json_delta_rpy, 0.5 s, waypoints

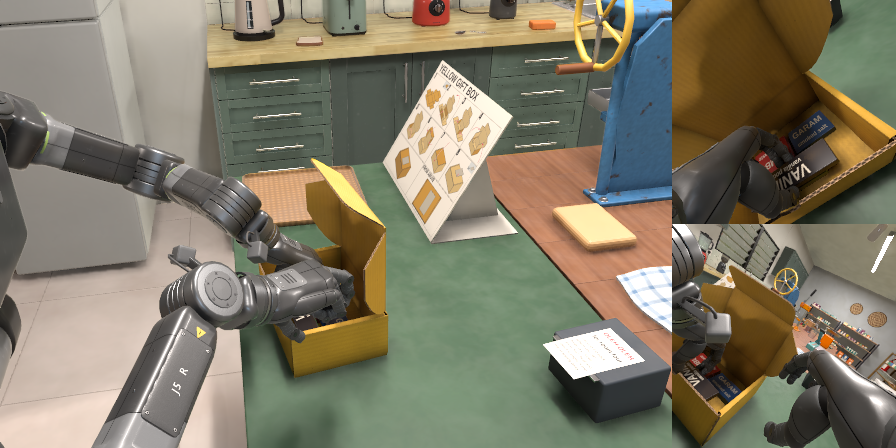R 468 -94 155, 34 29 -90, 84 34 43, 60, tips 15 9 124, 24 84 125, 6 85 125, -10 40 66, -21 39 60. L 468 89 40, -6 0 -100, -99 -8 6, 31, tips 15 -23 124, 24 -69 125, 7 -69 125, -10 -43 56, -22 -42 51. Base. Camera 348 -781 688, 18 85 -49, 97 -23 -3

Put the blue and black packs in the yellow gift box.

{"right": {"position": {"x": 0.6, "y": 0.2, "z": -0.1}, "rotation": {"roll": 0.1, "pitch": 0.0, "yaw": 0.0}, "thumb": {"thumb_x": 0.1, "thumb_y": 0.2, "thumb_z": 0.4}, "index": {"index_x": 0.0, "index_y": 0.2, "index_z": 0.0}, "middle": {"middle_x": 0.0, "middle_y": 0.2, "middle_z": 0.0}, "ring": {"ring_x": 0.0, "ring_y": 0.0, "ring_z": 0.1}, "little": {"little_x": 0.2, "little_y": 0.0, "little_z": 0.1}}, "left": {"position": {"x": 34.5, "y": -4.0, "z": -1.9}, "rotation": {"roll": 0.2, "pitch": -4.2, "yaw": 0.0}, "grip": 0.17, "thumb": {"thumb_x": 2.0, "thumb_y": -11.0, "thumb_z": -2.0}, "index": {"index_x": -1.0, "index_y": 5.4, "index_z": -1.2}, "middle": {"middle_x": -0.2, "middle_y": 4.2, "middle_z": -1.2}, "ring": {"ring_x": -0.2, "ring_y": 0.2, "ring_z": -0.1}, "little": {"little_x": 0.4, "little_y": 0.0, "little_z": -0.1}}}
